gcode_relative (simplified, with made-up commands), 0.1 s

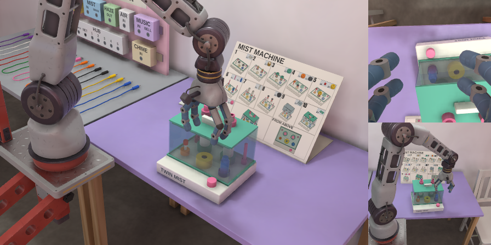R 494 -382 1011, 0 1 -100, 2 100 1, 69, tips 18 -43 147, 18 43 147, -18 43 147, -18 -43 147. Base. Camera -274 -971 1634, 64 55 -53, 66 -75 3

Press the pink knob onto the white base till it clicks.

M2
